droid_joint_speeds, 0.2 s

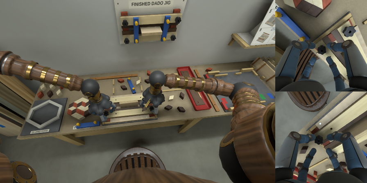R joints 56 64 -105 135 61 -98 75, 445 -148 77, 0 0 -100, 100 10 0, 60, tips 0 -39 179, 40 0 179, 0 40 179, -40 1 179. L joints 42 101 -126 136 70 -58 -78, 438 169 73, 0 0 -100, 100 10 0, 60, tips 0 40 179, 40 0 179, -1 -40 179, -40 1 179. Torso joints 443. Base. Camera 107 -10 785, 55 -7 -83, -13 -99 0

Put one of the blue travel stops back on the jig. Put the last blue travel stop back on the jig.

[-0.41, 0.19, 0.31, -0.41, 0.29, 0.12, -0.59, 0.70, 0.000, 0.000, 0.000, 0.000, 0.000, 0.000, 0.000, 0.000, 0.000, 0.000, 0.000, 0.000, 0.26, 0.19, 0.05, 0.17, 0.09, 0.05, 0.21, 0.69, 0.000, 0.000, 0.000, 0.000, 0.000, 0.000, 0.000, 0.000, 0.000, 0.000, 0.000, 0.000, -0.005, 0.000, 0.000, 0.00]
